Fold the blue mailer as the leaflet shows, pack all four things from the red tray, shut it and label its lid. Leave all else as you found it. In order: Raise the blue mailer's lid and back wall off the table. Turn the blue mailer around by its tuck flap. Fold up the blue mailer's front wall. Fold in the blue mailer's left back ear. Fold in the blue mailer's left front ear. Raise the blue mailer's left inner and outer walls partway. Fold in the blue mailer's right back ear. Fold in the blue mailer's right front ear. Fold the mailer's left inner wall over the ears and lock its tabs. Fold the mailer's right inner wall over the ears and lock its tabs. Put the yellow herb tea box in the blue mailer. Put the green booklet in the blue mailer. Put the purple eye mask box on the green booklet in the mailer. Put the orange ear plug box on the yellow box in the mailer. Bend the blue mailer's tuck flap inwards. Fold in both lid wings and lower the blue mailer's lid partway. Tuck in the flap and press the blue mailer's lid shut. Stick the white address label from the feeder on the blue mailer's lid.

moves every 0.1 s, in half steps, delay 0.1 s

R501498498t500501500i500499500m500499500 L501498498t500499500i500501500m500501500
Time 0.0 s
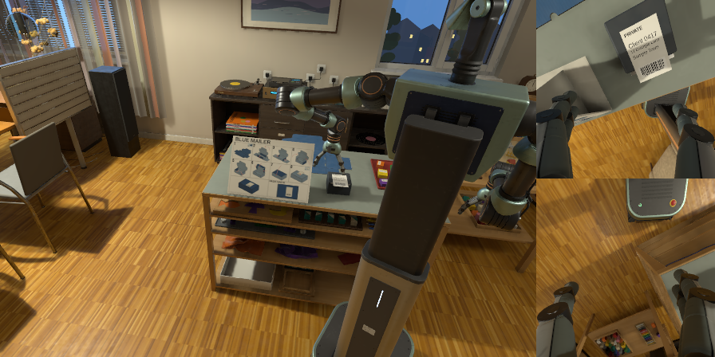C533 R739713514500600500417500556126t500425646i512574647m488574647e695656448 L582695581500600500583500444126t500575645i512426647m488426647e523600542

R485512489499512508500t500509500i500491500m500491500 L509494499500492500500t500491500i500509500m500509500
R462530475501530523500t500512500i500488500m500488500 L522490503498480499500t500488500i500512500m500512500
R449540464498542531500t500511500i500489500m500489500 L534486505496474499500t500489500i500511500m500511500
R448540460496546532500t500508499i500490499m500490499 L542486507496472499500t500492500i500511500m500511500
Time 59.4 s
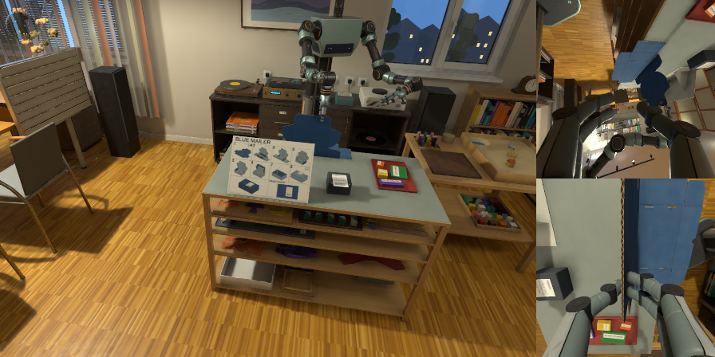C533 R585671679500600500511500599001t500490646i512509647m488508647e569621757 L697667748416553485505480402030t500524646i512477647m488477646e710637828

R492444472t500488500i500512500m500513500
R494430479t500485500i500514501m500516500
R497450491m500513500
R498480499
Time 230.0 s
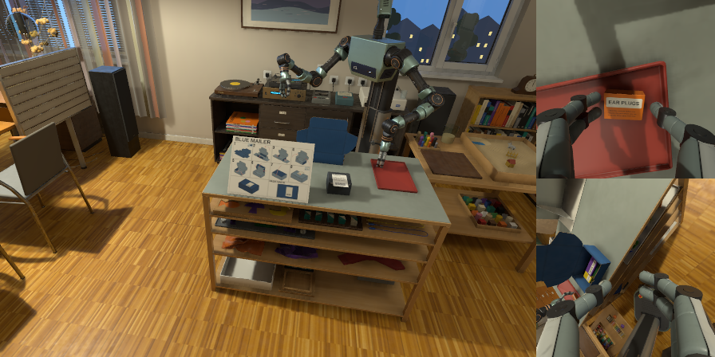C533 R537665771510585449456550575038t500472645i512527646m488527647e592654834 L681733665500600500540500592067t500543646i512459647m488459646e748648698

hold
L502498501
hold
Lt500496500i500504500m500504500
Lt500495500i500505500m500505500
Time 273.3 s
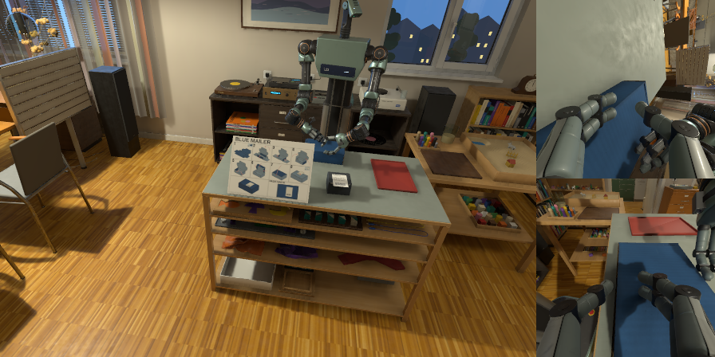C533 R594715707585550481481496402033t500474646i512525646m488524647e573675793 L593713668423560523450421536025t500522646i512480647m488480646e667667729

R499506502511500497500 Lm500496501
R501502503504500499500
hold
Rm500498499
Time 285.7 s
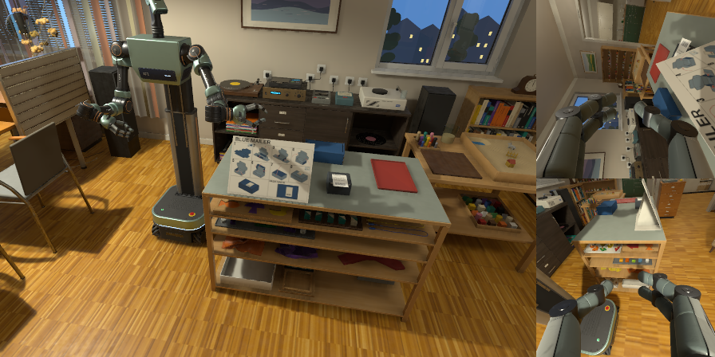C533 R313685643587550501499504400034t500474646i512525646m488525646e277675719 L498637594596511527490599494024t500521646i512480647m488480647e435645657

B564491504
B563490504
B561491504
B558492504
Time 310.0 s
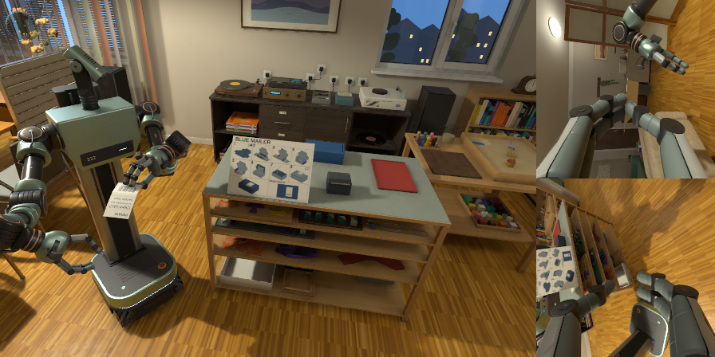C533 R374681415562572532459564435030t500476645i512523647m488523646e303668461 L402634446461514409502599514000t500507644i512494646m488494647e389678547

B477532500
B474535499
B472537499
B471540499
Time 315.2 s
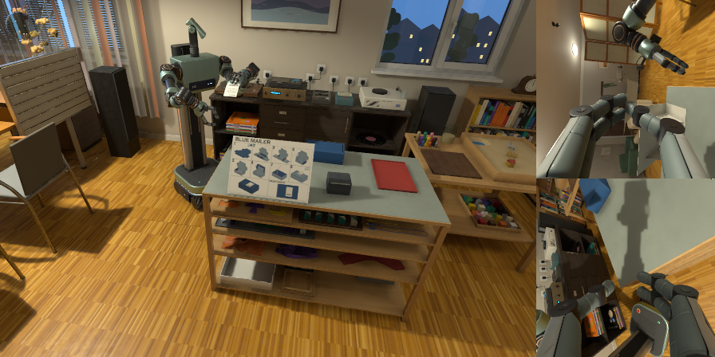C533 R431681686563572530457564437030t500476645i512523647m488523646e362668736 L459634716457514411502599514000t500507644i512494646m488494647e451678818

B536533499
B540537499
B543539499
B547542499
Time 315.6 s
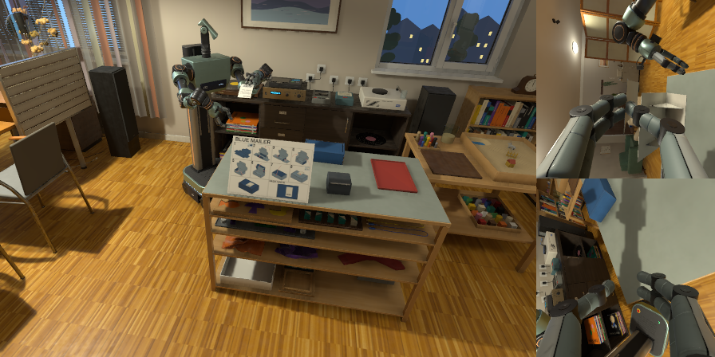C533 R451681684563572530456564437030t500476645i512523647m488523646e378668734 L479634713457514411502599514000t500507644i512494646m488494647e468678817

B550545499
B551547499
B552548499
B552548499
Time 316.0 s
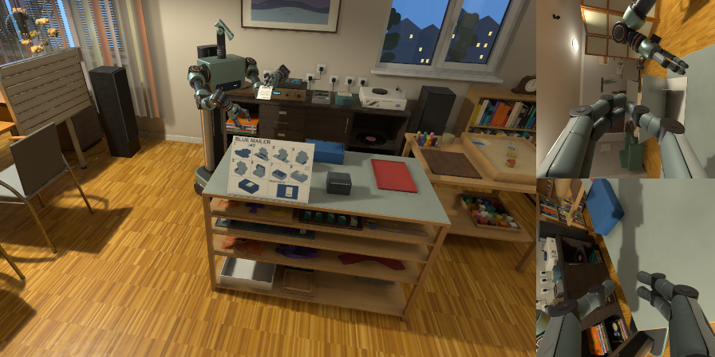C533 R479681680563572529456564437030t500476645i512523647m488523646e406668731 L508634710457514411502599514000t500507644i512494646m488494647e496678813

B552547499
B550546499
B548544499
B544541499
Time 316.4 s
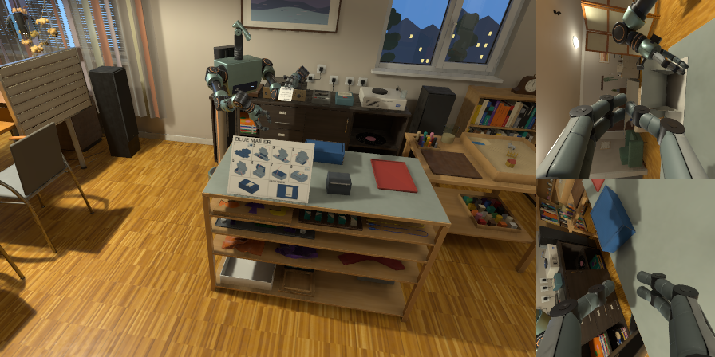C533 R509681677563572529456564437030t500476645i512523647m488523646e436668727 L537634706456514411502599514000t500507644i512494646m488494647e526678809

B542538499
B538534499
B533530500
B526525500
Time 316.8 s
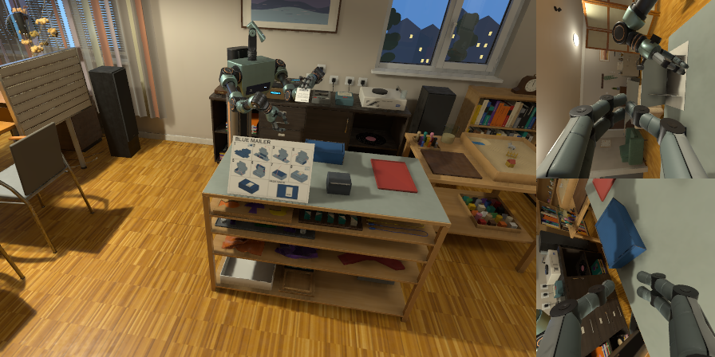C533 R532681674563572529456564437030t500476645i512523647m488523646e460668725 L561634703456513411502599514000t500507644i512494646m488494647e550678806

B521519499
B515514499
B509508500
hold
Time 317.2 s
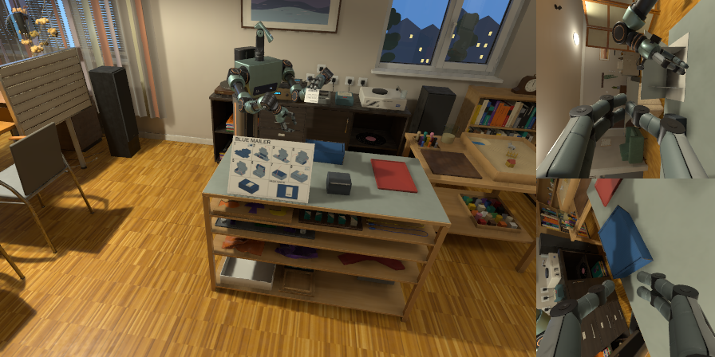C533 R543681673563572529456564437030t500476645i512523647m488523646e473668723 L572634702456513411502599514000t500507644i512494646m488494647e563678805

hold
hold
hold
hold
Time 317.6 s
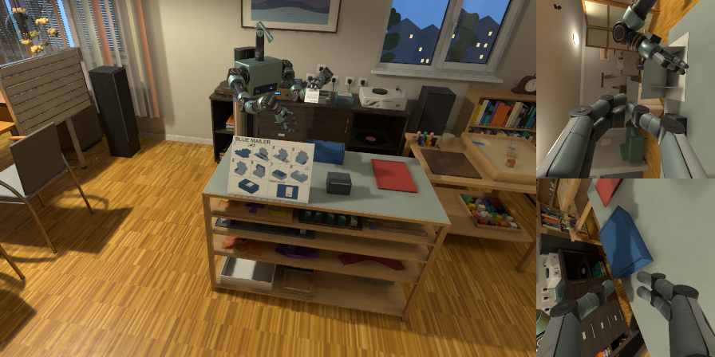C533 R542681673563572529456564437030t500476645i512523647m488523646e474668723 L571634702456514411502599514000t500507644i512494646m488494647e564678805

R525506500504516501500 L541506528
R543512497508532501500 L573516553
R553514498510540501500 L586540558
R553512498510540503500 L576560546
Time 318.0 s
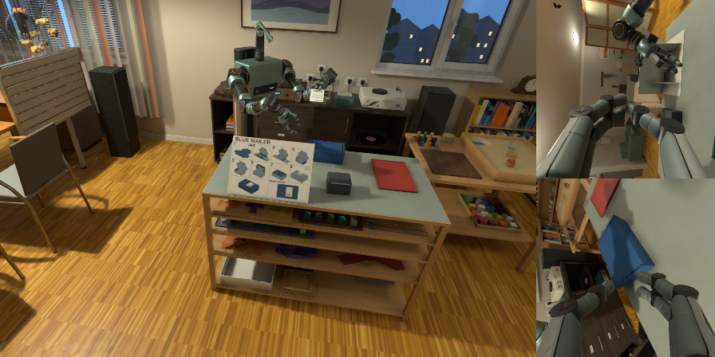C533 R549683672567571522447566447030t500476645i512523647m488523646e475670724 L581637709456514411502599514000t500507644i512494646m488494647e570680808

R552514496511540504500 L562580531
R550514495510540501500 L549592516
R550514495510540501500 L541600505
R550514495510540501500 L532600500
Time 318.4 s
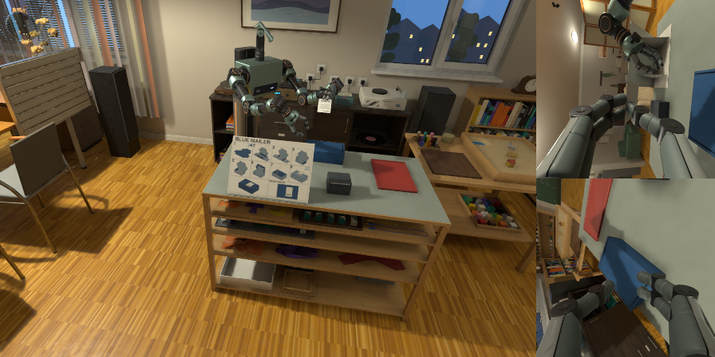C533 R562687670570572506432568474030t500476645i512523647m488523646e482675729 L595658714456513411502599514000t500507644i512494646m488494647e577690819

R552512496510540501500 L521604492
R552512496510538501500 L512604483
R552514496510540501500 L502606473
R552514494510540501500 L494602467
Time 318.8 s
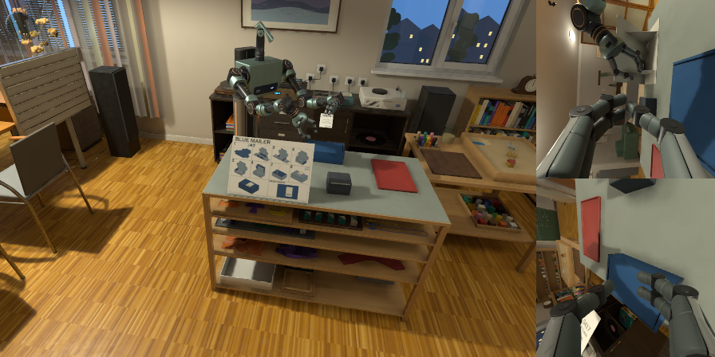C533 R572690668569572493427569497030t500476645i512523647m488523646e487676732 L599678711456513411502599514000t500507644i512494646m488494647e577693822

R552512494510540503500 L482596458
R547510496508536502500 L474582456
R529506501504522501500 L480548472
hold
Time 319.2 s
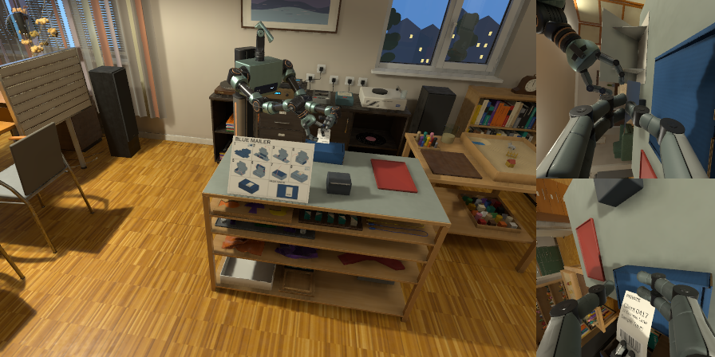C533 R583693666563575480429567523030t500476645i512523647m488523646e496672737 L595699701456513411502599514000t500507644i512494646m488494647e574691818

R497498501500502500500
L499496504
hold
hold
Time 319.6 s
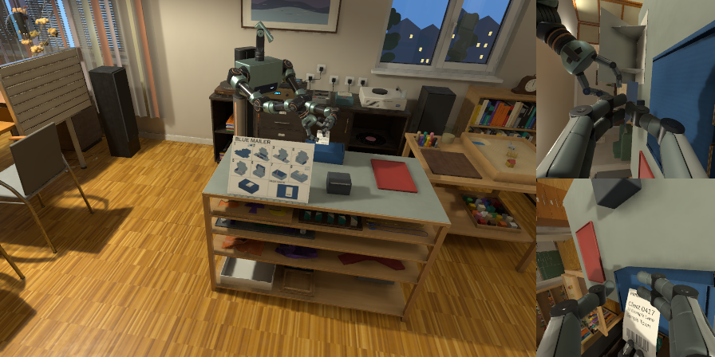C533 R583693666563575479429566523030t500476645i512523647m488523646e497672737 L595699701456513411502599514000t500507644i512494646m488494647e574691818

R499496504
L497496503
L497494503
hold
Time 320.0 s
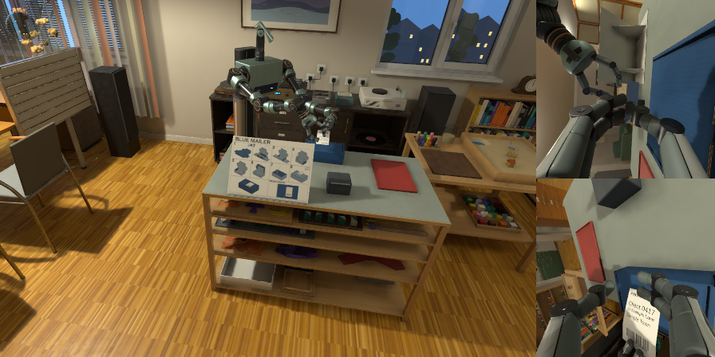C533 R583693666563575479429566523030t500476645i512523647m488523646e497672737 L595698701456514411502599514000t500507644i512494646m488494647e574691818

hold
hold
R510514514 L498530508503500499500
R522530524501500498500 L498560512506500496500
R526538530 L501552511512500495500
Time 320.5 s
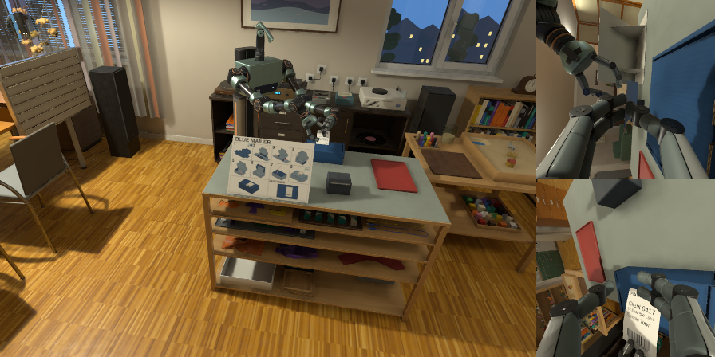C533 R585696668563575479429567523030t500476645i512523647m488523646e498673739 L595703702456515412503599515000t500507644i512494646m488494647e574692819

R526536530 L500524506518500497500
R524532531 L498508506523500495500
R521530532 L498504506528500492500
R513522530 L498500506527498494500
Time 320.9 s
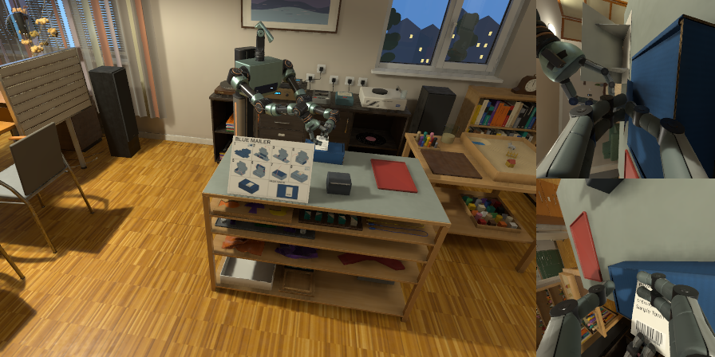C533 R590703673564574479429567524030t500476645i512523647m488523646e499676742 L595709703457526414506596527000t500507644i512494646m488494647e574692818

R508516528 L499498504525498495500
R503510524 L497500503520500496500
R501510523 L499500504518500495500
R501506515 L499500504511500497500
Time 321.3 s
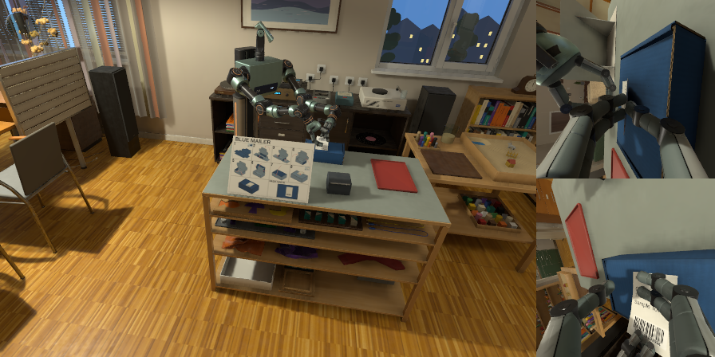C533 R592707678564574479429567523030t500476645i512523647m488523646e500681746 L595710703458543420509589544000t500507644i512494646m488494647e574688816

L499498504504500499500
hold
R497496503
hold
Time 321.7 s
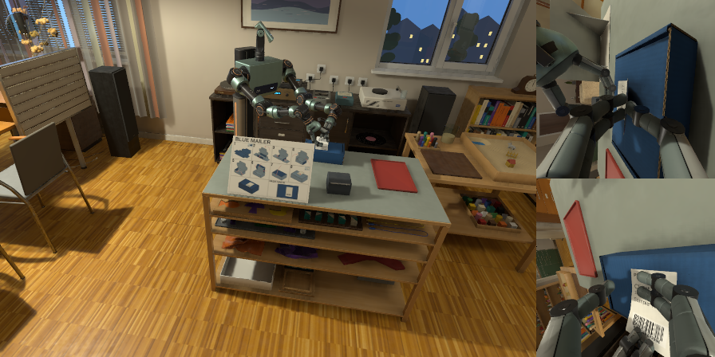C533 R593708680564574479430567524030t500476645i512523647m488523646e500682747 L595711704459548423510587549000t500507644i512494646m488494647e574687815

hold
hold
hold
R497498501 L497498501
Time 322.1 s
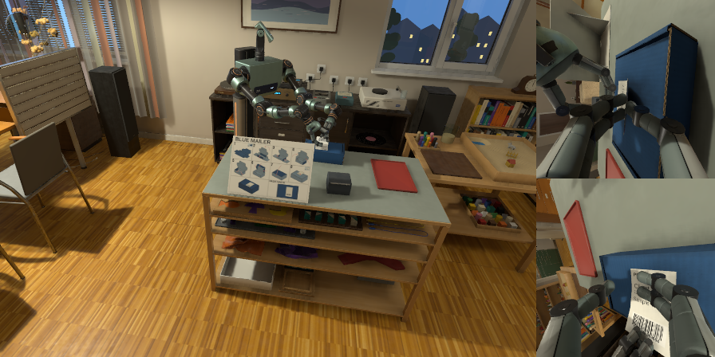C533 R593708680564574479430567524030t500476645i512523647m488523646e500683747 L595711704459548423510587549000t500507644i512494646m488494647e574687815

R498498499 L495498503
hold
hold
hold
R498502506 L497498501500502500500
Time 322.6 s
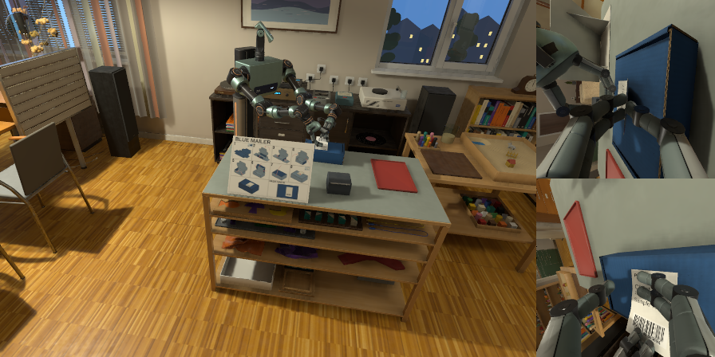C533 R593708680564574479429567523030t500476645i512523647m488523646e500682747 L595711704459548423510587549000t500507644i512494646m488494647e573687815

R499508508 L498498499
R499510508
R499510508498502499500 L498496499
R500514506 L498498499
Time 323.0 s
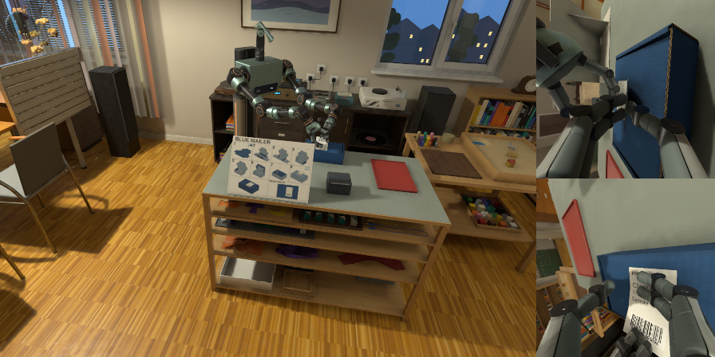C533 R593710681564574479430567524030t500476645i512523647m488523646e500684748 L595711703458548423510587549000t500507644i512494646m488494647e574686814

R499518504
R497516501 L497498501
R497514501
R497514501i500501500
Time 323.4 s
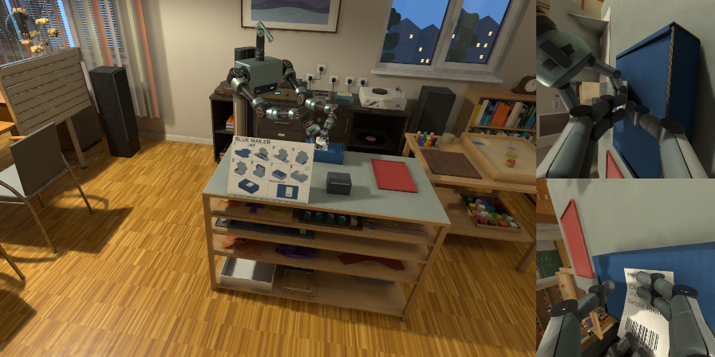C533 R593714681564574478430567523028t500476645i512521646m488522646e500685749 L595711703458548423510587549000t500507644i512494646m488495647e574685814

R497514501m500501501 L497498501
Ri500504501m500502501
Rm500503501
Ri500506501m500504501
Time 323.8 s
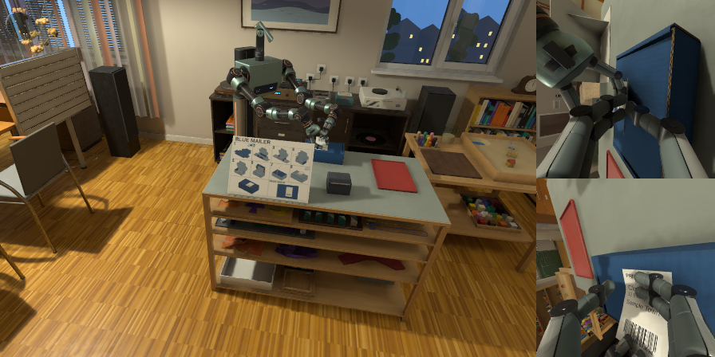C533 R593714681564574478430567523026t500476645i512520646m488520646e500685749 L595711703458548423510587548000t500507644i512494646m488494647e574685814

hold
R499512502i500507502m500505502
Rm500506502
Ri500508502
Ri500508502m500506502 L500500500
Ri500509502m500507502
